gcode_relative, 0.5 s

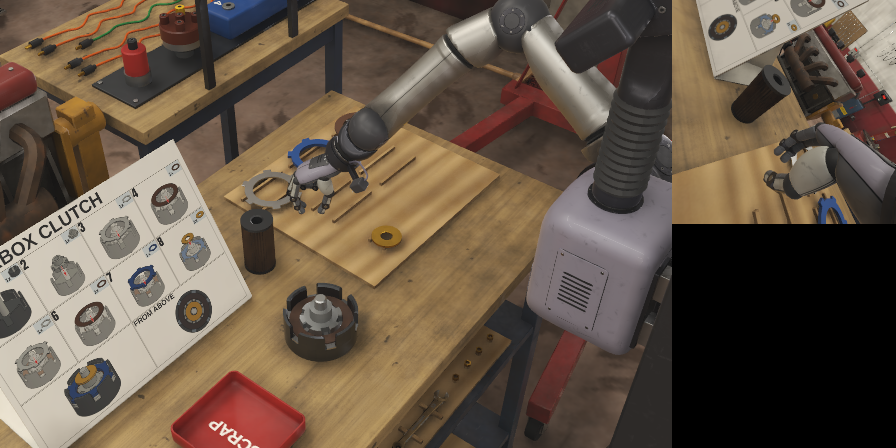R 566 -17 912, 0 0 -100, 89 45 0, 21, tips 13 24 104, 20 57 105, 5 58 105, -8 33 55. Base. Camera -187 890 1938, 45 -59 -67, -79 -61 0

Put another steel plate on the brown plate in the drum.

G91 G1 X62.9 Y-40.1 Z-18.3 A-0.5 B1.0 C-4.4 S27.7
M100 (thumb) 0.1 -1.6 -0.1
M100 (index) 0.0 1.0 -0.1
